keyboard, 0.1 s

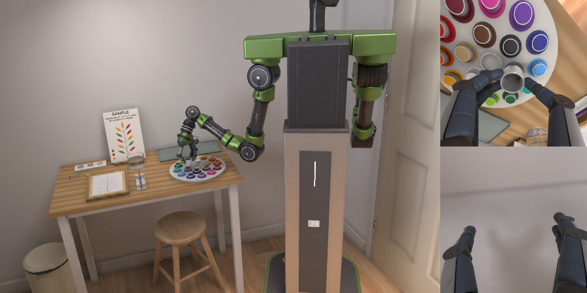R 703 590 2180, 20 13 97, 3 -99 12, 126, tips 0 -75 146, 12 74 147, -12 74 147. L -229 870 1863, 0 100 -1, -69 0 -73, 32, tips 0 24 144, 12 -25 146, -12 -25 146. Base. Camera 1746, -3 40 92, 100 7 0

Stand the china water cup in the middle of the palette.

L> d8 f3 w6 e1 x15
